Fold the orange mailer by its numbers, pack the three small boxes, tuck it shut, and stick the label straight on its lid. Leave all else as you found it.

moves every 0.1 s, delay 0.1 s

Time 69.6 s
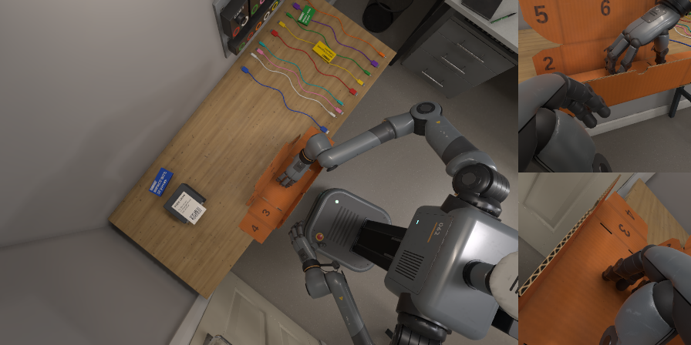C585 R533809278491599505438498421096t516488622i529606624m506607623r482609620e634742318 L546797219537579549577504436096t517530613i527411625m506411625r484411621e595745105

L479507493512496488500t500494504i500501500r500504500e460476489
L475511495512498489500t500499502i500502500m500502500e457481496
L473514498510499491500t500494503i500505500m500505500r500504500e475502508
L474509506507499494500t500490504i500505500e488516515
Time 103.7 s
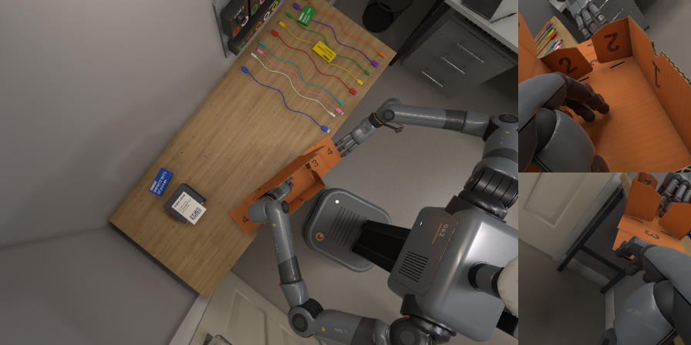C585 R600826313484598489424481438096t517463606i532635602m506627610r479631604e688733307 L519805259496600508429503429096t515512622i528403625m506397625r483402619e532738162

R485511497i498486510m500506497 Lt504485503r500502502
Ri498485510m500508496 Lt505483503r500503503
R488512499i498484511 Lt505481503m500503501
R489511500i498483511m500510494 L499521503t506480503m500506501
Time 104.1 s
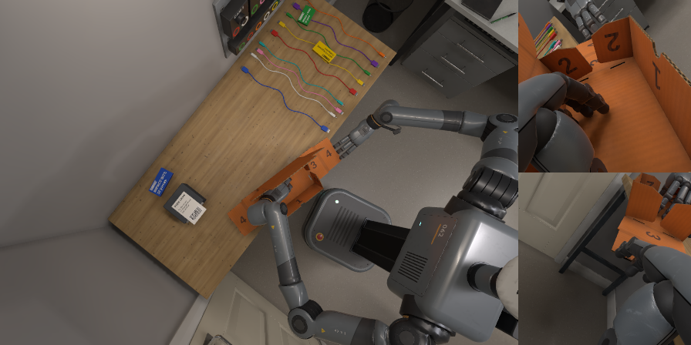C585 R598826312485598488424481437096t517463606i532634603m506625610r479631604e687734307 L518805258495600508429503429096t514511622i528403625m506391625r482398619e532738161

R492508502i498482512m500511494 Lt506480503m500508501r501506503
R495505504i498481512m500513493 L500521504t507479502m500510501r501508503
R498504507m500514493 Lm500512502r501509503
R502504510i498479513m500515492 L501518504t507478503m500514502r501510503
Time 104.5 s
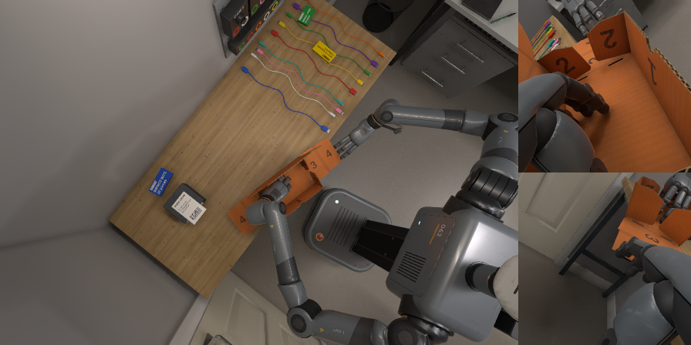C585 R599824313485598489426481436096t517463606i532635602m506627610r480631604e688732308 L517806258496600507429502430096t515510622i528403625m506390624r482398621e532738162

R505507513i497477514m500514492 Lm500517502
R508511514i497475515m500512492 L503515503m500519502r501511502
R507512513504504493500i497473516 Lt507478503m500521502r501511501
Ri497470518m500503497 Lm500523501r501511501
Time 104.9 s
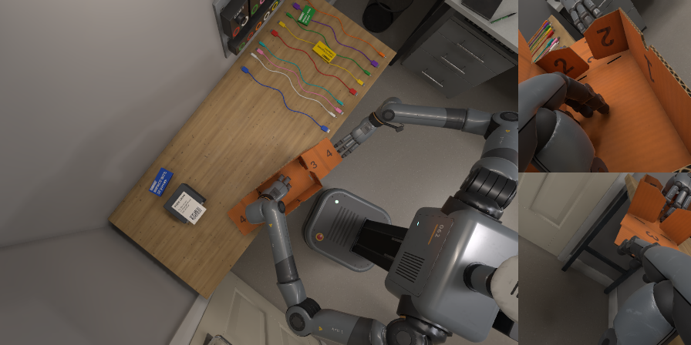C585 R601824315486599490425483436096t517463607i533638600m506638604r480631604e689730308 L517807258497600507429503430095t516510622i528403625m506393624r483400622e532738163

Ri496468518m500501498 Lm500523500
Ri499493503m500496502 Lm500507500r500501500
Ri502515492m500493505 Lt501487502m500503501r499495499
R499500499i502519491m500493505 Lt499489502m500500501r499494498
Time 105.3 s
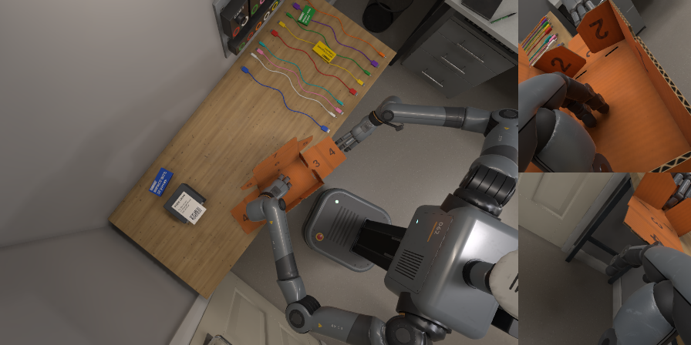C585 R602826317491599493422489438096t517463606i530617614m506636604r480631604e689730309 L518808259498600504430501429079t521501624i528402625m506409624r483407622e532738163

R499499501i501513493 L500508499t499490501i500501500m500499501
R506491508e504488504 Lt498491501m500498501
R513480513m500499500 Lt497493500m500498501r500499500
R509466511 Lt497494500m500497501
